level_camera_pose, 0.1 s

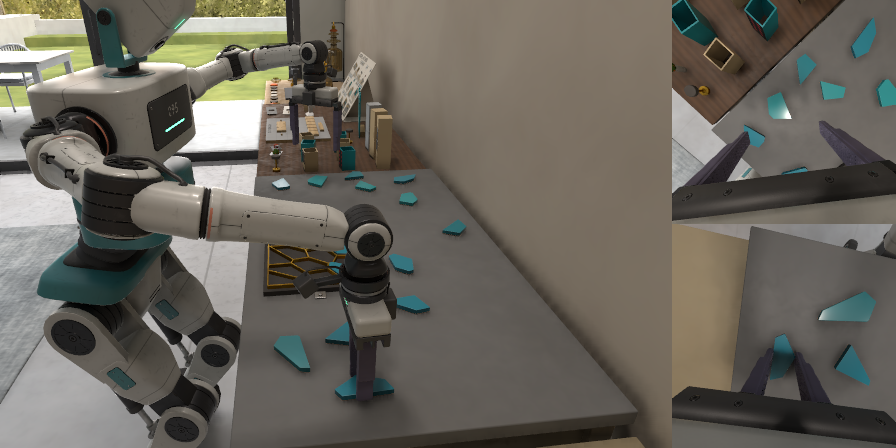R 37 549 551, 0 100 0, -17 0 99, 39. L -62 427 1387, 0 100 0, 89 0 -45, 128. Base. Camera 568, 0 45 89, 100 0 0
R509637388500600500483500599039 L485607597500600500589500455128 B500500500

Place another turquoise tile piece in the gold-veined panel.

R509633388500600500483500599029
